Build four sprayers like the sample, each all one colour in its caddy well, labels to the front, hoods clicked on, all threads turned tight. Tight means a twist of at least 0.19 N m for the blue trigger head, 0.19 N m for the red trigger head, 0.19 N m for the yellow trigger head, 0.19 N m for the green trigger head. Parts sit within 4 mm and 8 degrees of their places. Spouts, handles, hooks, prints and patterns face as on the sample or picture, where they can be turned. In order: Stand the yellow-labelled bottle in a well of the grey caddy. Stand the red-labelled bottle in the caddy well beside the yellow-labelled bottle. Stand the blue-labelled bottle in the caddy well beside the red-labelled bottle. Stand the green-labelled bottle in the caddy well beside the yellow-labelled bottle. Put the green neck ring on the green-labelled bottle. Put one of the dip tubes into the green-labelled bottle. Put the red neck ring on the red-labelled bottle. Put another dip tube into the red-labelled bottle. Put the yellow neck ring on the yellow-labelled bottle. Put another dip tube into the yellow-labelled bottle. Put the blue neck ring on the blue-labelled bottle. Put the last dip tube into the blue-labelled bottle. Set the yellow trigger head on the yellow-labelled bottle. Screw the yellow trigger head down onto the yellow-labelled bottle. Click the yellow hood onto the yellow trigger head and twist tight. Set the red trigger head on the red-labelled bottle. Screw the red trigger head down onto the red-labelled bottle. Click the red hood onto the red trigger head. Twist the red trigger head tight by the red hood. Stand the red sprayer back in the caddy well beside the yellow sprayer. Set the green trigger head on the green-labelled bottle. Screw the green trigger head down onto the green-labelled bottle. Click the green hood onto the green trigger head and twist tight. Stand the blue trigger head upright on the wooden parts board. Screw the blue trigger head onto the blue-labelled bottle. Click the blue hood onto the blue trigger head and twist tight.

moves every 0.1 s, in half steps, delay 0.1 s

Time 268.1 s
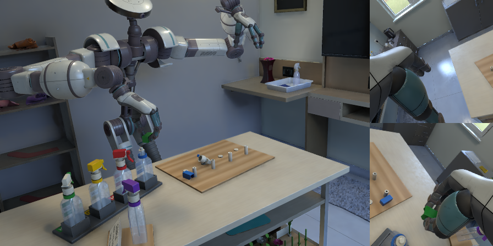C518 R450601540501600501591500459018t522540652i533577654m508579654e319549583 L572546692500600500433500574119t521514652i530370654m506370654e570559803

R404488414500480502500
R402490414500480502500
R400492411500480502500t500527490i499488496e484488512
R402494412500480500500
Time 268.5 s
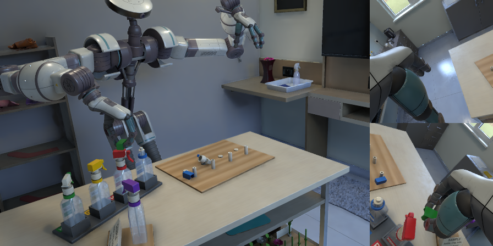C518 R429599522500600501596500472018t521539652i533576653m508579654e311547588 L572546692500600500433500574119t521514652i530370654m506370654e570559803

R402496412498480500500
R402504414500480502500
R406506414500480502500
R414510422500482502500
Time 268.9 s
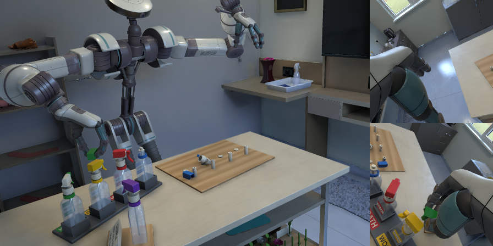C518 R409598504501600501599499487018t521539652i533576653m508579654e311546589 L572546692500600500433500574119t521514652i530370654m506370654e570558803

R424516432498484502500
R443518449498488504500
R461520465500492504500e524500483
R482512484
